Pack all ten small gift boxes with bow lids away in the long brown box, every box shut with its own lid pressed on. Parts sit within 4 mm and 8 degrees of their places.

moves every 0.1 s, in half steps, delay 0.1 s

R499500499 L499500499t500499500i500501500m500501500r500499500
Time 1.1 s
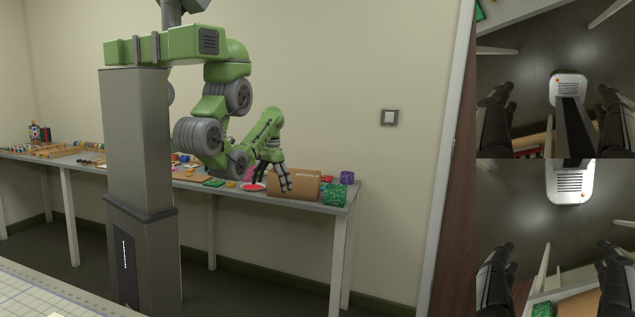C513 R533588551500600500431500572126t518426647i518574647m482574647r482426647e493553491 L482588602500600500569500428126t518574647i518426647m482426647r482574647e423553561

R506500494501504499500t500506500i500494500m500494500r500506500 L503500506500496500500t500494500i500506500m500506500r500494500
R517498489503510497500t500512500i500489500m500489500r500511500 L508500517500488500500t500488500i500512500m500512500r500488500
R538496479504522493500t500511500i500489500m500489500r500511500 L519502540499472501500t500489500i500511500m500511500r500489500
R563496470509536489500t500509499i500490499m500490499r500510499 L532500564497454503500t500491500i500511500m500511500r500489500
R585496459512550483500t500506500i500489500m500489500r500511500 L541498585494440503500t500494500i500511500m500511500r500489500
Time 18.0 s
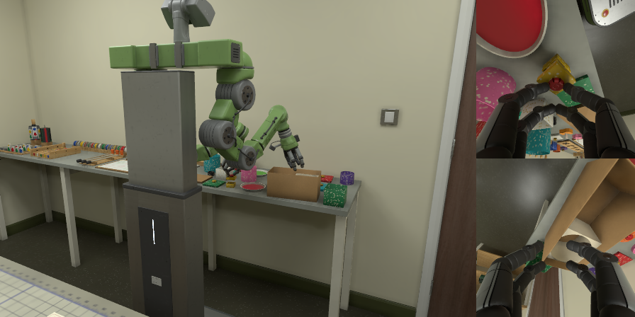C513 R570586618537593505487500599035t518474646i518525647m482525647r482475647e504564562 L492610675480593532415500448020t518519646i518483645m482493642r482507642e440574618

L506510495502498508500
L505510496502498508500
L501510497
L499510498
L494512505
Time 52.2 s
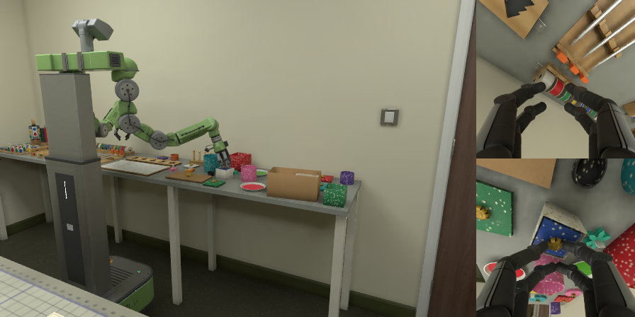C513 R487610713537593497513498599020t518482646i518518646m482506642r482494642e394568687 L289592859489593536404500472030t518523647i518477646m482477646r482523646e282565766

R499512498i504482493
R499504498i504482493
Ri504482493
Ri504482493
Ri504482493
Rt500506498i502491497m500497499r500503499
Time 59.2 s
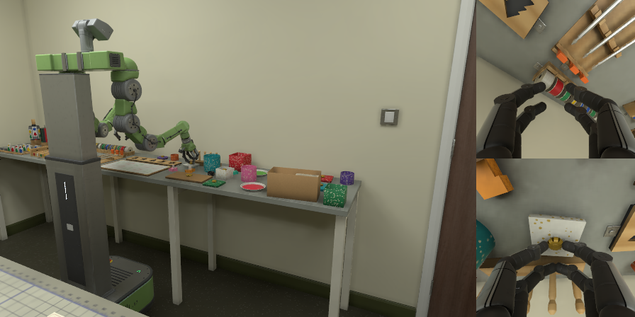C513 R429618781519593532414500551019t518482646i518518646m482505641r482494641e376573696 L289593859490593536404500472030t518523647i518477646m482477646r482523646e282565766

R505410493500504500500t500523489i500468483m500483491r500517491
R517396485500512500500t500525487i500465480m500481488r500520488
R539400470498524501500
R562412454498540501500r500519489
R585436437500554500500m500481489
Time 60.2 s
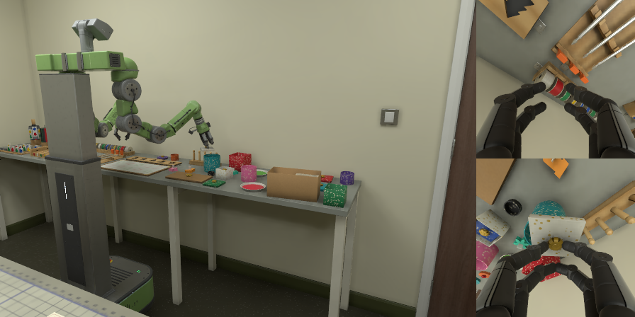C513 R461587757535593512470499595019t518483646i518518646m482505641r482495641e388562700 L289592859490593536404500473030t518523647i518477646m482477646r482523646e282565766

R609506412499574498500
R607514413499574498500
R599530419499568498500
R586548430499560498500
R564552445499546498500
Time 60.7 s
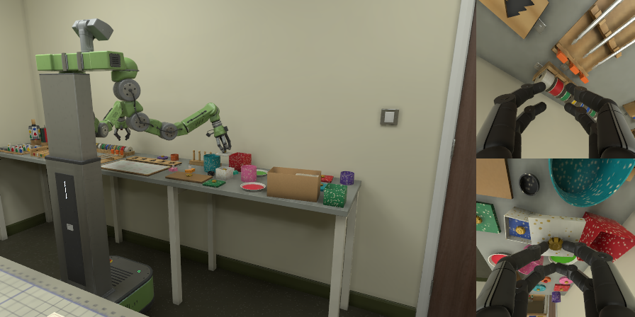C513 R489592734535593488532500595019t518483646i518518646m482505641r482495641e404558702 L289592859490593536404500473030t518523647i518477646m482477646r482523646e282565766

R542540462499530498500
R521522479501516497500
R505508493
hold
hold
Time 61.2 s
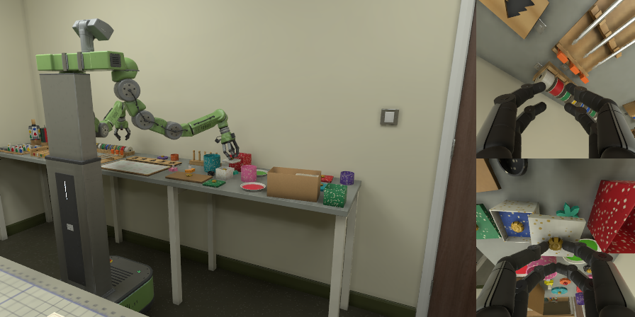C513 R497600728532593482550500586019t518483646i518518646m482505641r482495641e411556701 L289592859489593536404500472030t518523647i518477646m482477646r482523646e282565766

R497498499500500500500
R496498495
R489500487
R480504472500498496500
R467506454501498493500
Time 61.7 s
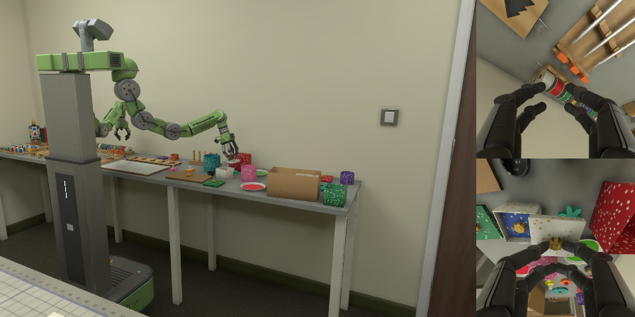C513 R496600726533593482550499586019t518483646i518518646m482505641r482495641e410557701 L289592859489593536404500472030t518523647i518477646m482477646r482523646e282565766

R458508440503496492500
R454508438503496492500
R461508448t500524488i499465480
R474506464501500497500i499465480
R487506482499500498500i499465480
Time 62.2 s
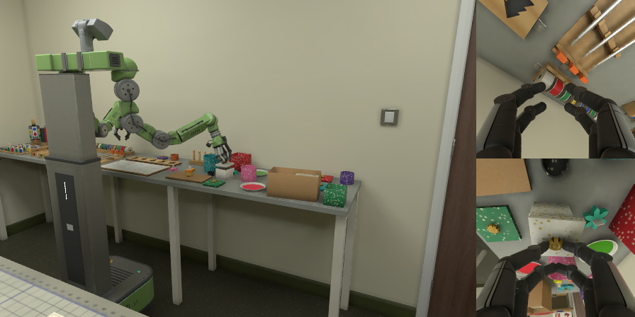C513 R486602713539591485547494588019t518483646i518518646m482505641r482495641e396568690 L289592858490593536404500472030t518523647i518477646m482477646r482523646e282565766

R495508494i499465480
R502512499i498465480
R509512500i498465480
R513512498500500504500i498465480
R511510499499500512500i498465480
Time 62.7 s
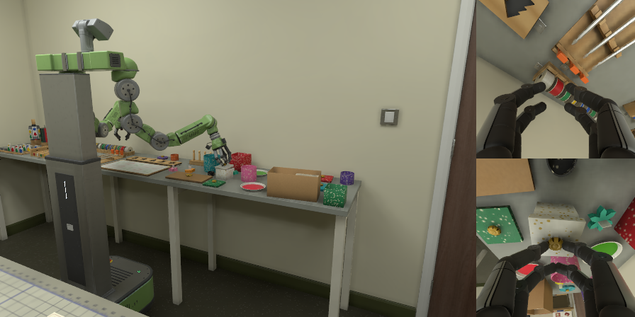C513 R487605711539591484547495588019t518483646i518518646m482505641r482495641e395569689 L289592859489593536404500472030t518523647i518477646m482477646r482523646e282565767

R506510499497500512500i498465480
R500512500499500507500i498465480
R496516500i498465480
R495520498i498465480
R495524498i498465480
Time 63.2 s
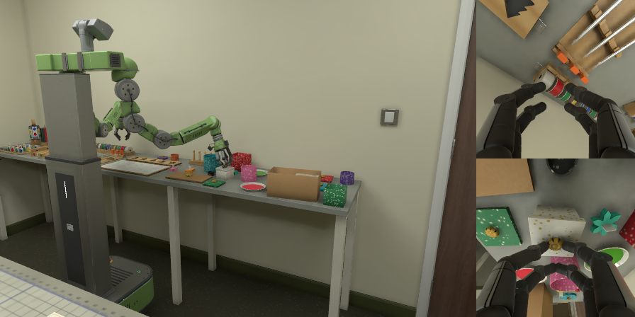C513 R488608712533593483548499588019t518483646i518518646m482505641r482495641e399567690 L289592859490593536404500473030t518523647i518477646m482477646r482523646e282565766

Ri498465481
Rt501524489i498465481
Ri498465481
hold
R495514498
R495500498
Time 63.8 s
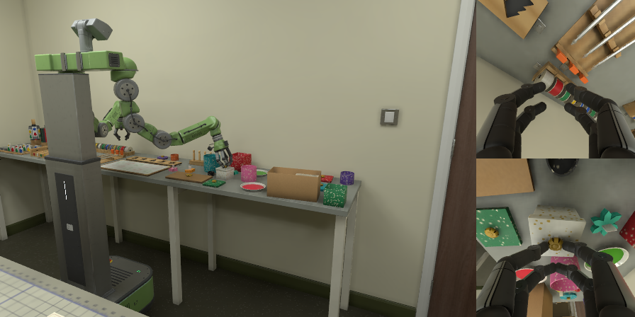C513 R488608712534593483548498588019t518483645i518518646m482505641r482495641e399568690 L289593859490593536404500473030t518523647i518477646m482477646r482523646e283565767

R498472501500496500500
R503432507500486500500
R508396512499482498500
R507384510499480498500
R506384508500484500500
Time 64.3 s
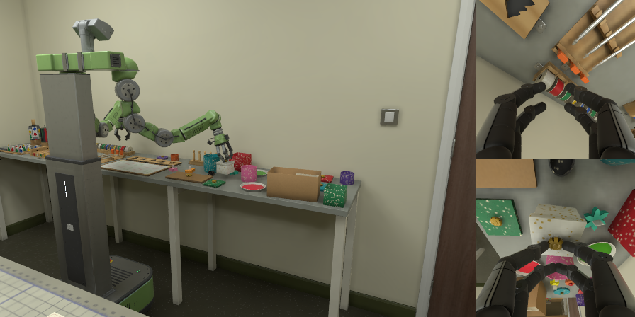C513 R489597713534593486540499591019t519483646i518518646m482505641r482495641e401564691 L289592859489593536404500472030t518523647i518477646m482477646r482523646e282565766

R504390503
R501412502
R500440500
R497466499
Rt499525488i501465481
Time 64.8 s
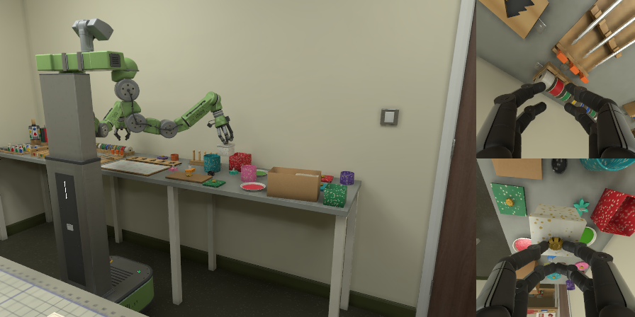C513 R490572715535593488534499594019t519483646i518518646m482505641r482495641e407552694 L289592859489593536404500472030t518523647i518477646m482477646r482523646e282565766

hold
R499498498
hold
hold
hold
B496497500
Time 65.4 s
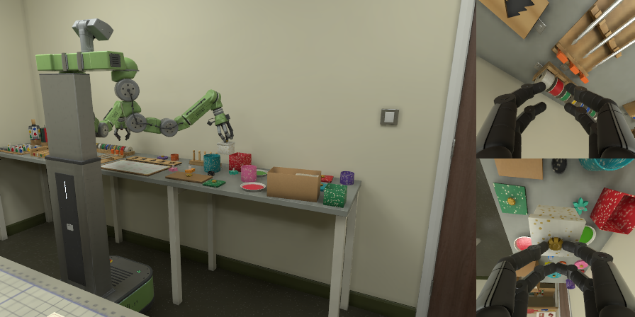C513 R490571715535593488534499594019t518483646i518518646m482505641r482495641e407551694 L289592859489593536404500472030t518523647i518477646m482477646r482523646e282565766

B486490500
B475482499
B472480499
B478485499
B490493499
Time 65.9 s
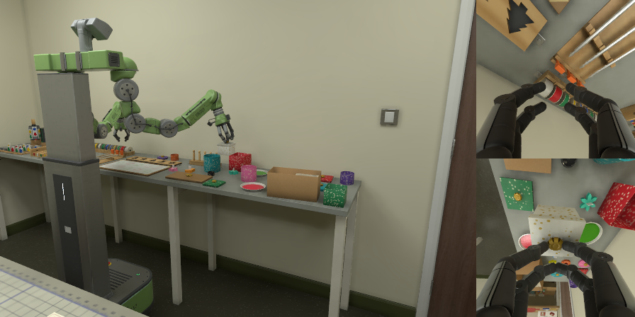C513 R491571705536593488534499594019t518483646i518518646m482505641r482495641e408551684 L291593849490593536404500473030t518523647i518477646m482477646r482523646e284565756

B498495500
B500491500
B499484501
B497477500
B494470500
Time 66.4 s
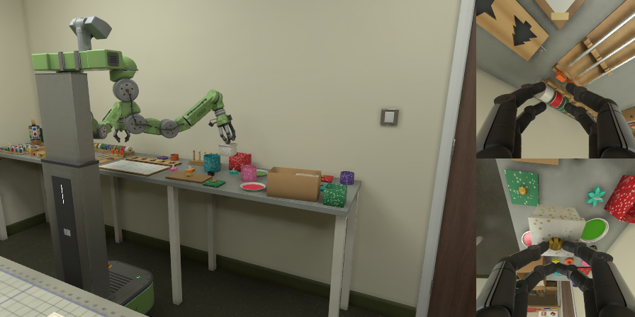C513 R494571701536593487534500594019t518483646i518518646m482505641r482495641e412551679 L293594846490593535404500473030t518523647i518477646m482477646r482523646e287565752

R505500478 B491464499
B490458499
B490454500
B490450500
B490446500
